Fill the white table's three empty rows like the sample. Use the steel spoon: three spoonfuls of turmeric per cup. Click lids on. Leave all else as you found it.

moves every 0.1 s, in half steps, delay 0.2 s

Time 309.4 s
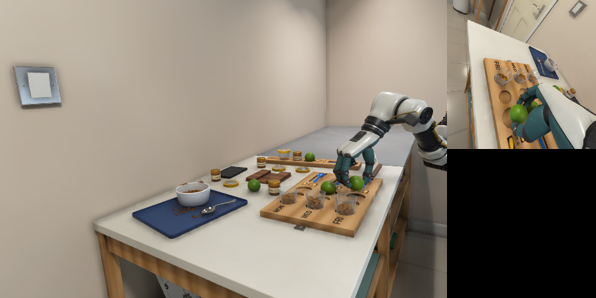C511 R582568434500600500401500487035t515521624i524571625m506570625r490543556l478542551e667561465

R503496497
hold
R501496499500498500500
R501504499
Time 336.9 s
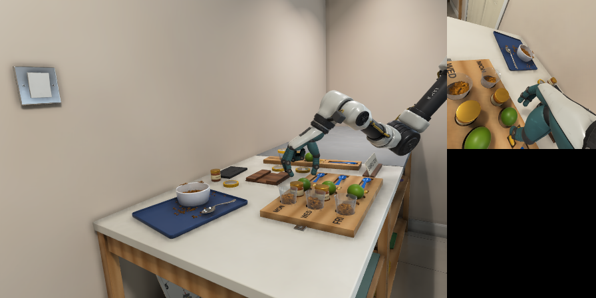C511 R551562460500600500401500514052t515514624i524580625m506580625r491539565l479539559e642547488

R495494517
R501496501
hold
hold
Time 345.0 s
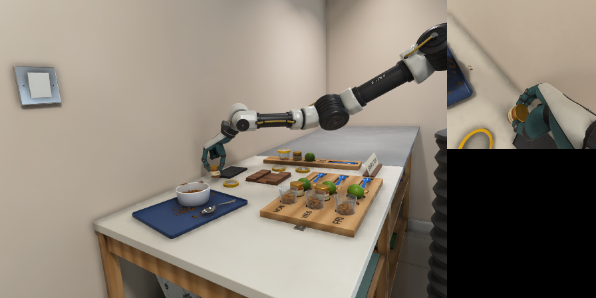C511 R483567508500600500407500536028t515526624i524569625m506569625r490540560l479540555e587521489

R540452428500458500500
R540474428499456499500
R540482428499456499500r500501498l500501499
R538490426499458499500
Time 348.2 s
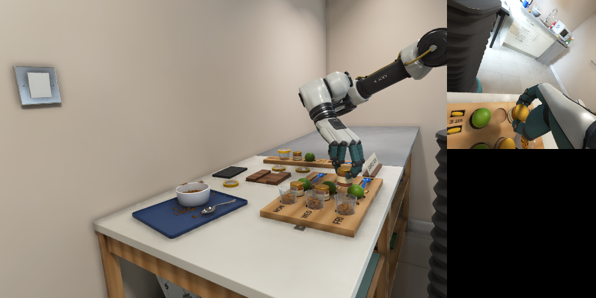C511 R571557423499600500534500406028t515526624i524569625m506569625r490543556l478542551e604516511

hold
hold
hold
hold
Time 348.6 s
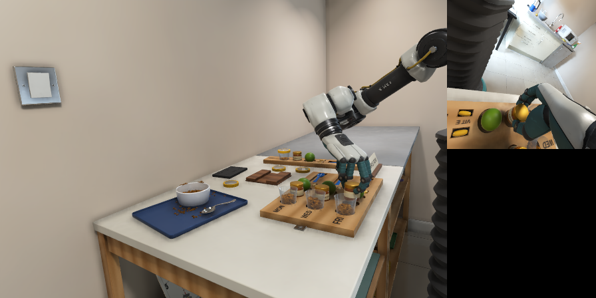C511 R574565423500600500538500408028t515526624i524569625m506569625r490543556l478542551e609526507

hold
R497498497
R496498499
R499498499
hold
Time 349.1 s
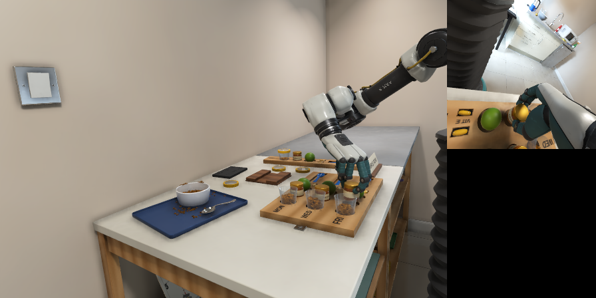C511 R573565423500600500538500408028t515526624i524569625m506569625r490543556l478542551e609526507

hold
hold
R503506500
R501514501503500500500
R501518501
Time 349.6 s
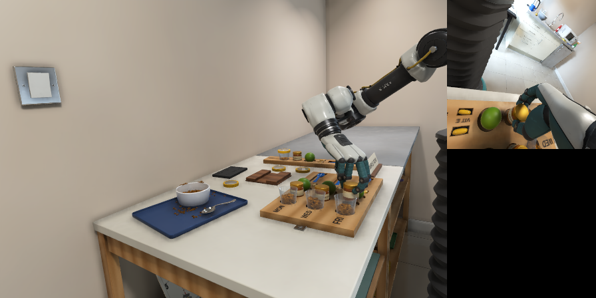C511 R573566423500600500538500408028t515526624i524569625m506569625r490543556l478542551e609526507

R501516499
R501510499
hold
hold
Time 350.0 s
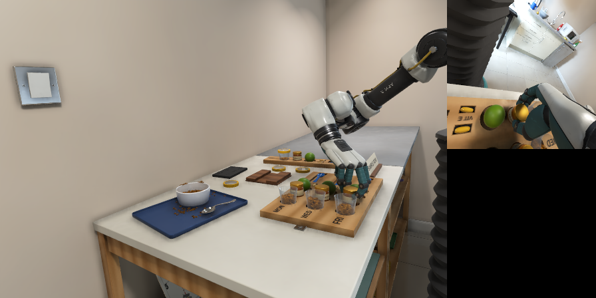C511 R573569424500600501538501408028t515527624i524569625m506569625r490543556l478542551e611530505

R501498499
hold
hold
hold
hold
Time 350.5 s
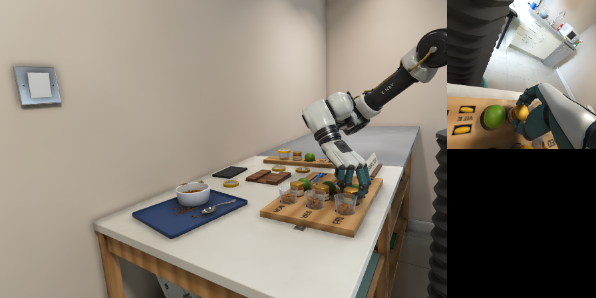C511 R574570424500600501538501408028t515526624i524569625m506569625r490543556l478542551e611531505

hold
Rt501511498i499493499m500493498
Rt500502500i500499500m500499500
Rt500498500i500502500m500502500
Rt500497500i500504500m500504500
Rt500493500i500508500m500507500r500499501l500499501
Rt500491500i499508500m500508500r500499502
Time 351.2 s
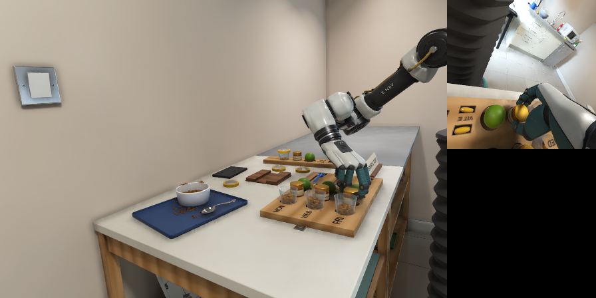C511 R573570424500600501538501408032t515524624i525570625m506571625r490543556l478542551e611531505

Rt500494500i499504500m500504500r500498506l500499504
Rr500499504l501499503
R501488499r500499507l501499506
R500464500r500499505
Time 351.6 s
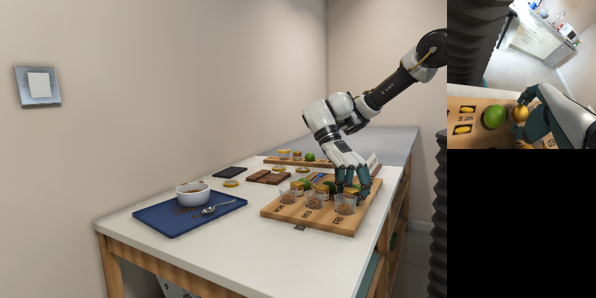C511 R574570424500600501538501408047t515516624i524578625m506578625r490541560l478540554e611531505

R486448509t500491500i500509500m500509500r500499504l501499504
R456450530500504500500t500489500i500511500m500511500l500500502
R428464551500510500500r500500501l501500501
R412478563499514501500
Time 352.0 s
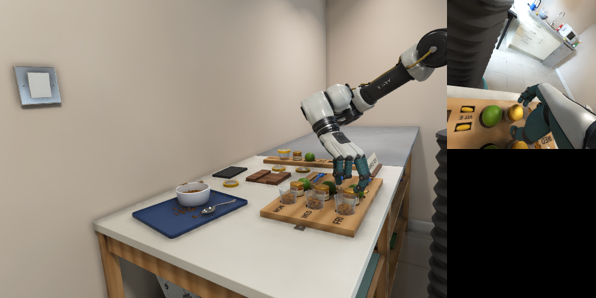C511 R572563425500600501538501407055t515512624i524582625m506582625r490540565l479539559e607523509

R408488567499514501500
R405494570499514501500
R405496570500518500500
R409496571500524500500
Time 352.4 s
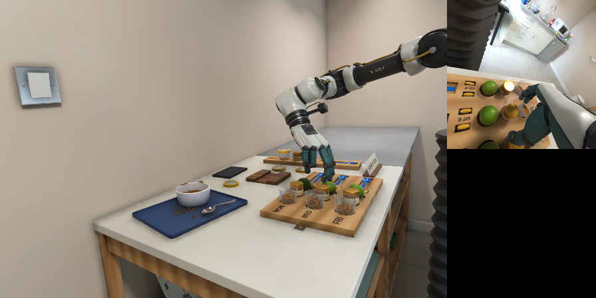C511 R554559439500600501529501404068t515505624i524588625m506589625r490540566l479539559e600499515

R414498573500530500500
R418498574500536500500
R426498568500538500500
R433496563501540501500
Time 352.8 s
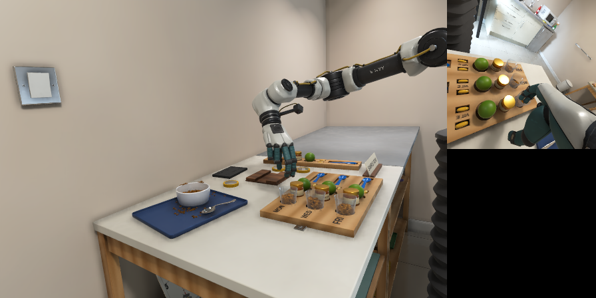C511 R535559454500600500512500401069t515505624i524588625m506589625r490540566l479539559e599500514

R441496557501540501500
R447496554501542501500
R452496551501542501500
R457498550501540501500
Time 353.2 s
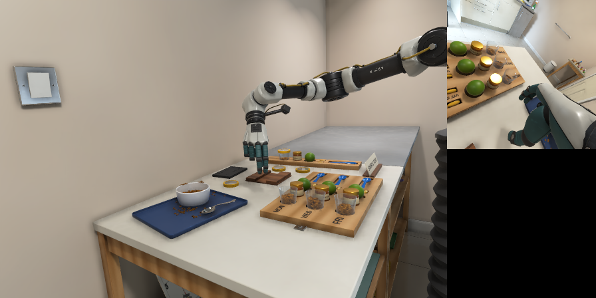C511 R521559467500600500483500401069t515505624i524588625m506589625r490540566l479539559e598501513

R455500548501540501500
R455502548501542501500
R456506547500542500500
R455512548500540500500
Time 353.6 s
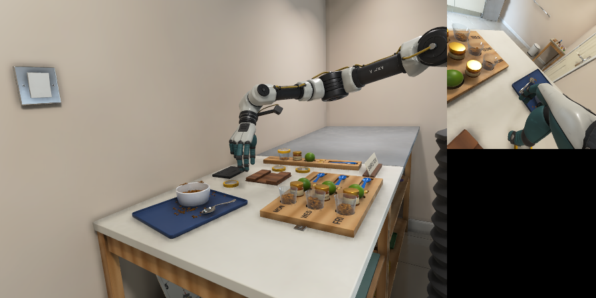C511 R511560478500600500456500410069t515505624i524588625m506589625r490540566l479539559e598501513

R456520547501540501500
R456534547501540501500
R463546542501536501500
R474558528501526501500
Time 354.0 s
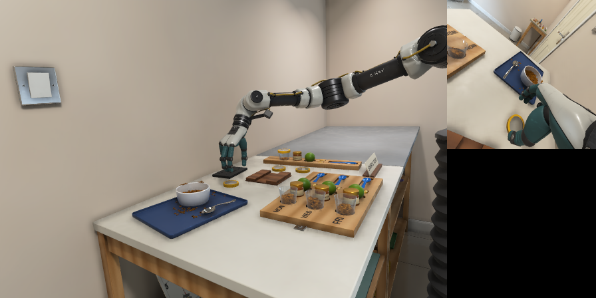C511 R502563488501600500432500427069t515505624i524588625m506589625r490540566l479539559e597507509

R488550513501514501500
R497530503
R503506500
hold
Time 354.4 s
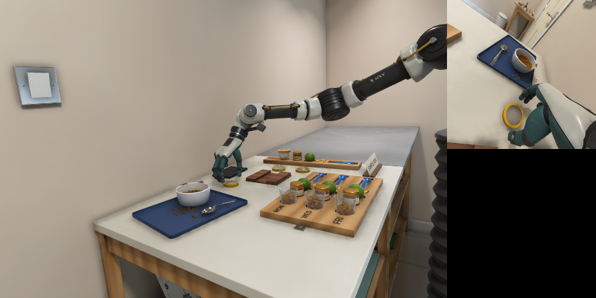C511 R496574493501600500421500439069t515505624i524588625m506589625r490540566l479539559e594516501

hold
hold
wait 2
R506494500
hold
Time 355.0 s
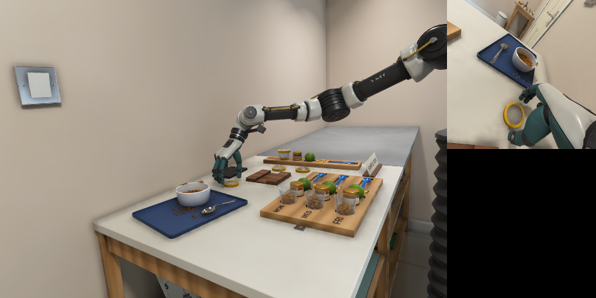C511 R496575493500600500421500439069t515505624i524588625m506589625r490540566l479539559e593517501

R506494500
hold
hold
hold
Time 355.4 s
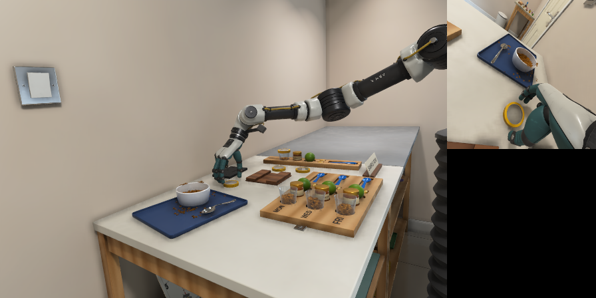C511 R497575493500600500421500439069t515505624i524588625m506589625r490540566l479539559e594517501

hold
R504504496
R505512491
R505516491
R504516496
hold
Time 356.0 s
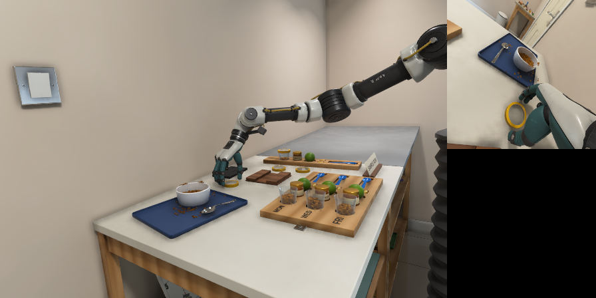C511 R497577493500600500421500439069t515505624i524588625m506589625r490540566l479539559e594518501

R504500498
hold
Rt500513500i500488500m500488500
hold
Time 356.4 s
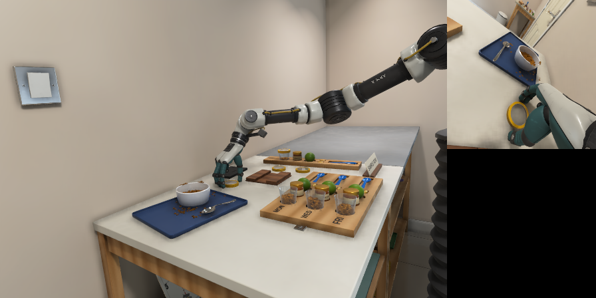C511 R497578492500600500421500439068t515505624i524588625m506588625r490540566l479539559e594519500

Rt500513500i500488500m500488500
Rt500501500i499500500m500501500
Rt500505500i500499500m500501500r500500499l500500499
Rt501510499i499497499m500499499r500500497l500500497
R504484498t501511499m500497499
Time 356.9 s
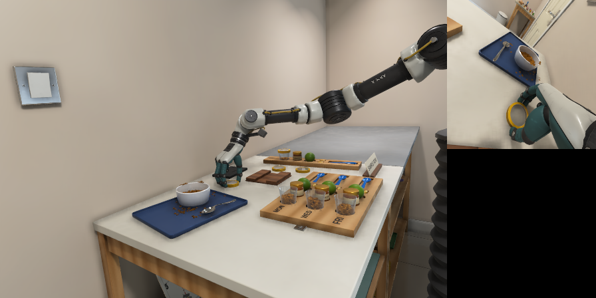C511 R497578492500600500421500439053t515512625i524579625m506580625r490540566l479539559e594519500

R505458494500502500500t501512498i500493499m500494499r500500497
R509428484501504501500t501512499i500492500r500500497l501501498
R520410464500510503500l501501498
R532416439500516500500r500500497l501501498
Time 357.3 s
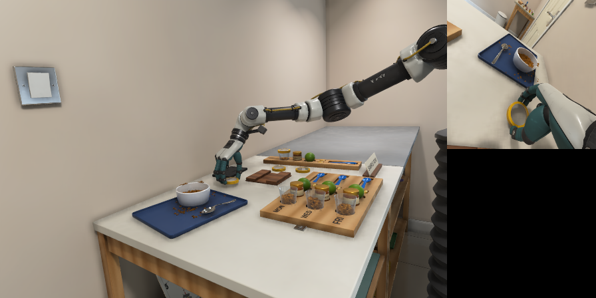C511 R497574492500600500420500440051t515514624i524580625m506580625r490540562l479539556e594517502

R542442416500520500500l500500498
R549470403499522499500r500501497l500500498
R556488396497520500500
R560496397497518500500r500501498l500501498
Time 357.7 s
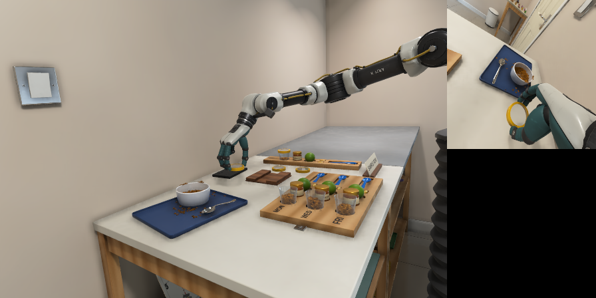C511 R503560479499600501414500449051t515513624i524579626m506579625r490540559l479540554e600502514

R566498400499514499500
R567498404499512499500
R570496407r500501499l500501499
R572498411500504500500
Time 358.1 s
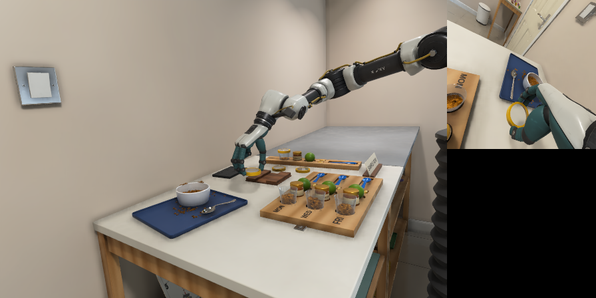C511 R515559459500600501409500459051t515513624i524579626m506579625r490541557l478541551e602498517

R573498412
R566498420r499501499
R554496436
R535498459
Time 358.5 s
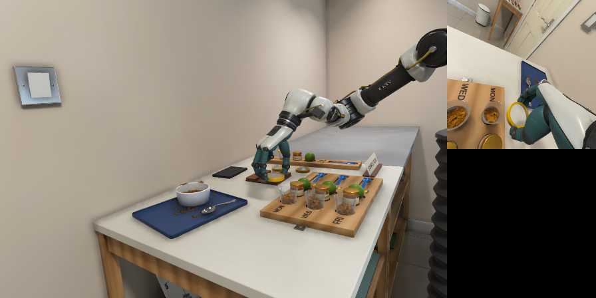C511 R529559441499600500408500462051t515513624i524579626m506579625r490542556l478542551e608525507

R516500480
hold
R501498499
hold
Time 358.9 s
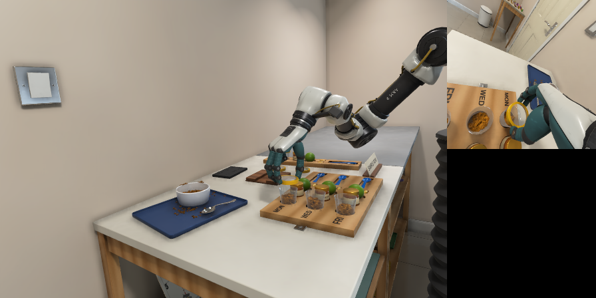C511 R535559433500600500408500462051t515513624i524579626m506579625r489543556l478542551e612541495

hold
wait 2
R500498497
hold
hold
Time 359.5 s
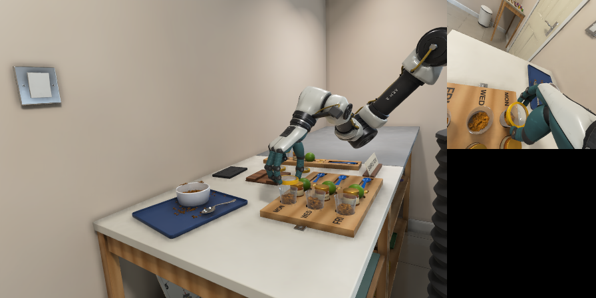C511 R535559433500600500408500462051t515513624i524579626m506579625r489543556l478542551e612541494

hold
hold
R493508496504500487500
R487518493506500476500
R488520492506500479500
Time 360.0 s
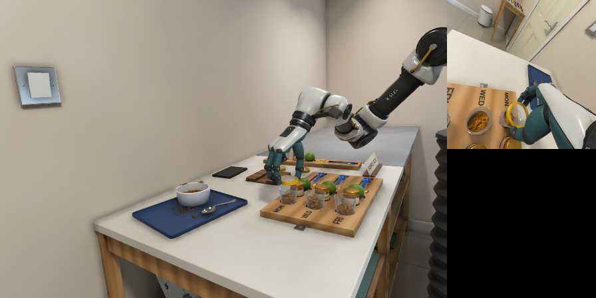C511 R535560434503600501408503462051t515513624i524579626m506579625r489543556l478542551e611542492

R497514494
R506506500
R513502504500500503500
R514500505496500513500
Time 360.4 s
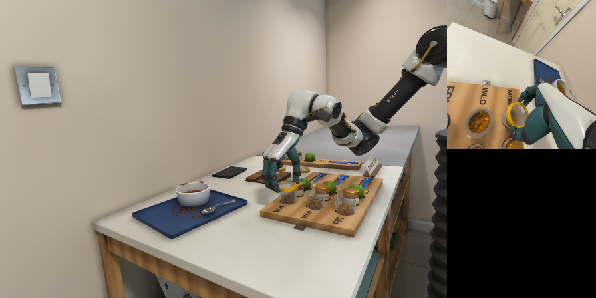C511 R533564432512599504408513462051t515513624i524579626m506579625r489543556l478542551e608545484

R510502504492500520500
R507504501491500519500
R504506498493500513500
hold
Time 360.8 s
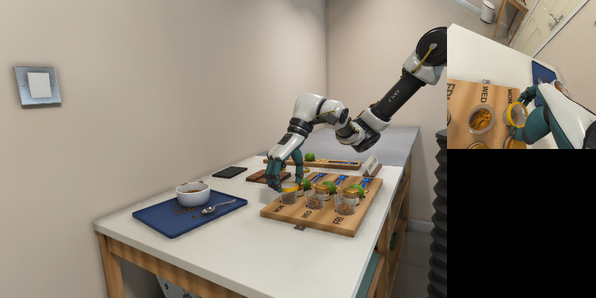C511 R535565434503600501408503462051t515513624i524579626m506579625r489543556l478542551e613544490

hold
hold
hold
hold
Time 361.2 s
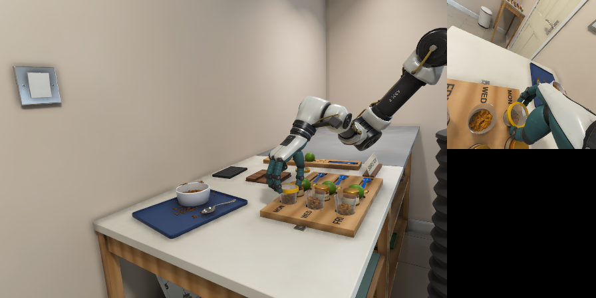C511 R535566433499600499408499462051t515513624i524579626m506579625r489543556l478542551e615543494

hold
hold
hold
R500500500
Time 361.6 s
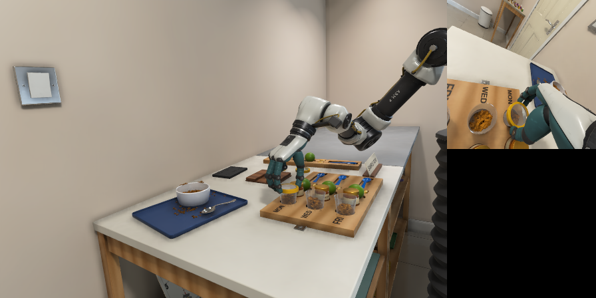C511 R535566433500600499408499462051t515513624i524579626m506579625r489543556l478542551e615543494

hold
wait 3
R500498497t500507500i499496500m500497500
Rt500501500i500499500m500499500
Rt500498500i500502500m500502500
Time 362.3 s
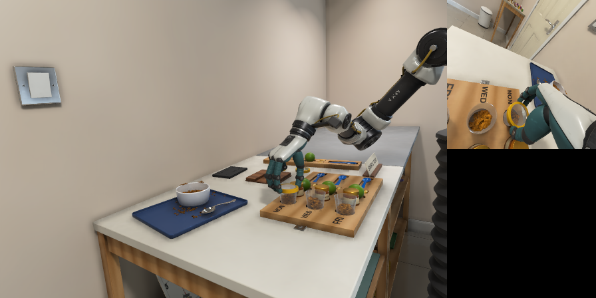C511 R535566434500600499408499462051t515513624i524579626m506579625r489543556l478542551e615543494

Rt500496500i500504500m500504500
Rt500497500
Rt500498500i500503500m500502500r500500501
R503490497t500500499r500497503l500499501
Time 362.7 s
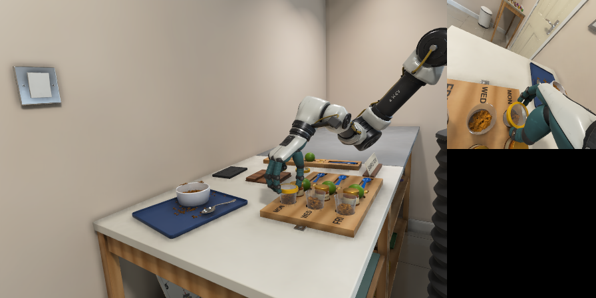C511 R535566434500600499408499462055t515511625i524581626m506581625r489543556l478542551e615543494

R501474499503500500500t500501500r500498506l501498505
R501468499t500511500i499489499m500489500r500498509l501497509
R501478499t500513500m500488500
R501492499t500512500i500488500m500488500
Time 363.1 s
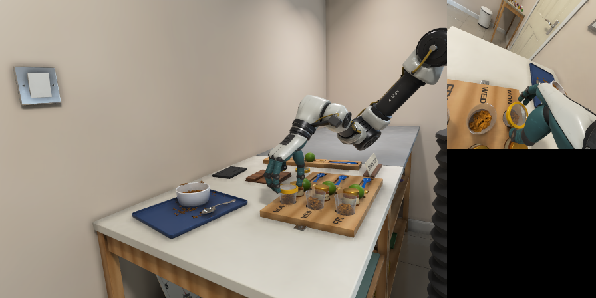C511 R535564434500600499408499462059t515510624i524584626m506583625r490540559l478541552e614543494

Rt500508500i500496500m500495500
Rt500502500i500496500m500496500
Rt500503500i500497500
Rl500500499
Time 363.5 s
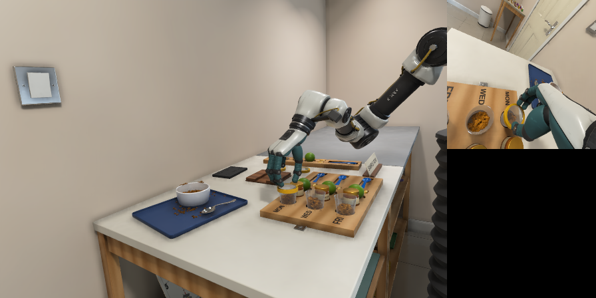C511 R535562434500600500408500462033t515523624i524571625m506570625r490540566l479539560e613541494

Rl501500500
R501502499t500503500i500498500m500498500
R501510499t500501500i500499500m500500501
R503516497m500501500
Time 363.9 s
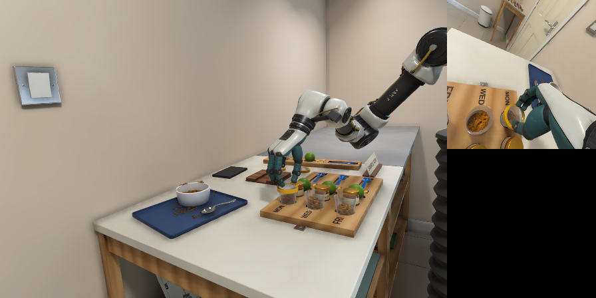C511 R535562434500600500408500462027t515526624i524568625m506568625r490540566l479539559e613542494

R503518497t500499500i500501500m500501500
R501524499
R501530499
R500532500t501499500
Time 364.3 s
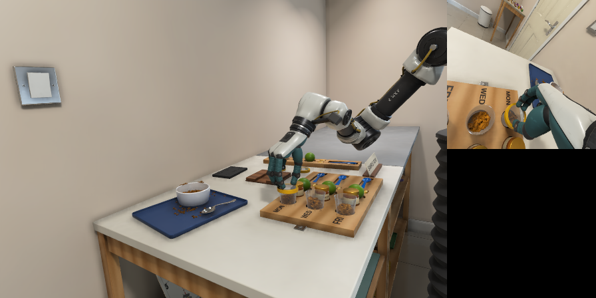C511 R535563433499600500408499462026t515527624i524567625m506567625r490540566l479539560e614543493

R500534500m500501500
Rt501498501
Rt501500501i500500501m500499500
Rt501505500i500498500m500497500r500501498l500501498
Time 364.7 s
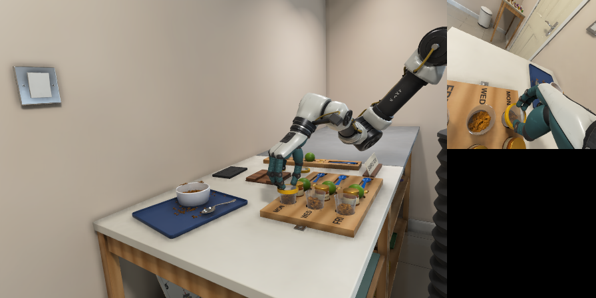C511 R535563433499600500408499461026t514526623i524567625m506567625r490540566l479539560e614543492

Rt502509499i500496499m500495499r500500497l500500497
Rt502510499
Rr500500497l501500497
R500530500t502508499r500500497
R499516501t502506499i500499500m500501500l501501498
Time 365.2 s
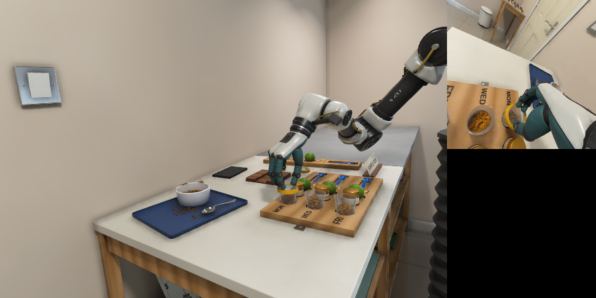C511 R535564433499600500408499461023t514527623i524566625m506563624r490540563l479539557e614543492

R497498500t502504500m500502501r500500498l500500498
R499480499t501498501i500505501m500507501r500501500l500500499
R501464499t500485502i501516502m500516502r500500502l500500502
R506466497t500476501i500523501m500522501l500500502
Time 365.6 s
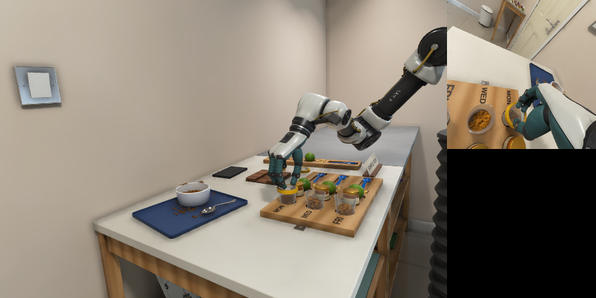C511 R535564434501600500408500461019t515530623i524564624m506563624r490540560l479540554e613543493

Rt500479500i500519500m500519500r500501504l500500505
hold
Rr500500502l500500502
Rm500501500r500500502l500500501
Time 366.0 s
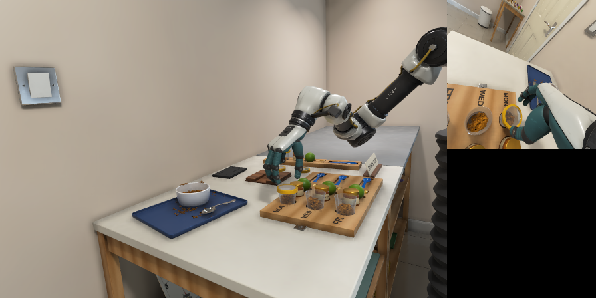C511 R535559434500600500408500462060t515510625i524585626m506585626r490540563l479539557e611540495

Rr500499501 B499500500
B495497497
B487494493
B478489487
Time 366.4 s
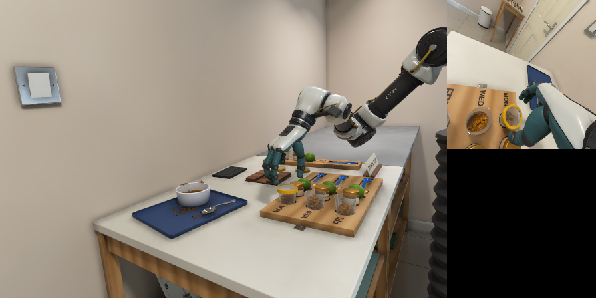C511 R535559434500600500408500462069t515505624i524589625m506589625r490540566l478539559e612540496

B469485483
B462482479
B457480477
B455479474
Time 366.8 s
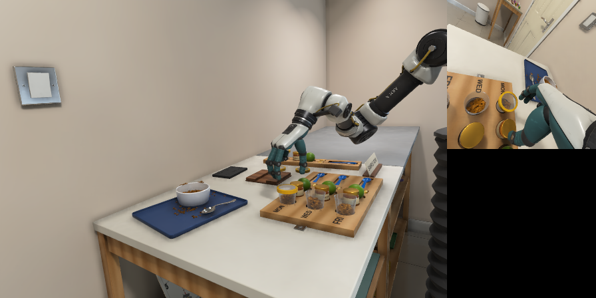C511 R540559445500600500406500465069t515505624i524589625m506589625r490540566l478539559e619539506

B454478474
B455479474
B458480476
B463482479
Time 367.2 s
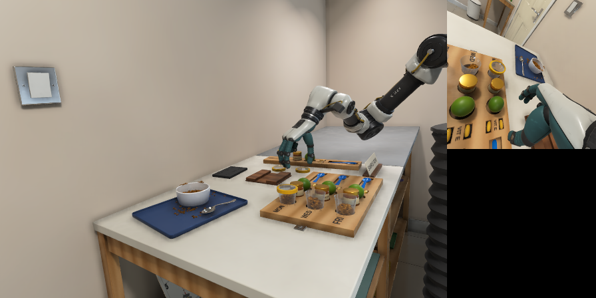C511 R554559473500600500404500471069t515505624i524589625m506589625r490540566l478539559e636540526

B469485483
B476489487
B485493491
hold
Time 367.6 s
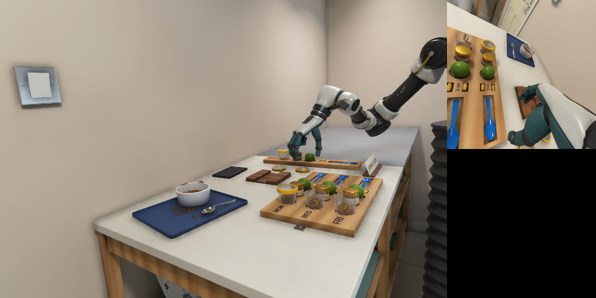C511 R567559496499600499403499477069t515505624i524589625m506589625r490540566l478539559e653540543

hold
hold
hold
hold
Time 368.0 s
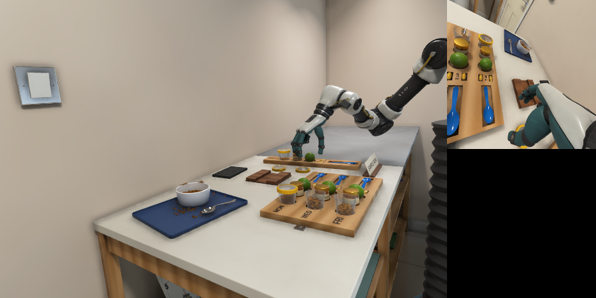C511 R570559501500600500402499479069t515505624i524589625m506589625r490540566l478539559e657541546

hold
hold
hold
hold
